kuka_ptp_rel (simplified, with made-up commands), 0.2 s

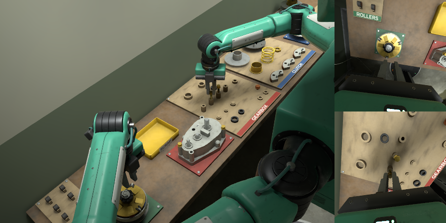R joints 78 43 -85 107 -99 90 -56, 554 -183 69, -1 0 -100, -87 -49 1, 12. L joints 94 76 -87 127 -85 95 51, 439 359 175, 0 0 -100, -1 -100 0, 19. Torso joints 613. Base. Camera -32 628 880, 54 -51 -67, -75 -66 -10

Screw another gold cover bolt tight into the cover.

R: PTP_REL {A1 2.44, A2 -0.61, A3 1.41, A4 0.90, A5 2.37, A6 2.59, A7 -1.61}
R: GRIP(0.0)
